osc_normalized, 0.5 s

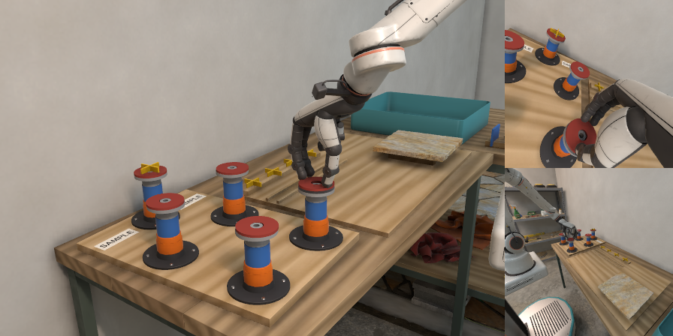R 525 140 985, 1 1 -100, 87 -49 0, 44, tips 19 34 176, 34 97 178, 9 103 178, -15 61 80, -31 59 72. Base. Camera 151 1050 1355, 47 -81 -34, -87 -49 -4

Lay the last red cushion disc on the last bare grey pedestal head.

[-0.001, -0.003, -0.022, 0.000, 0.000, 0.000, 0.57, 0.000, 0.000, 0.000, 0.000, 0.000, 0.000, 0.000, 0.000, 0.000, 0.000, 0.000, 0.000, 0.000, 0.000, 0.000, 0.000, 0.000, 0.000]
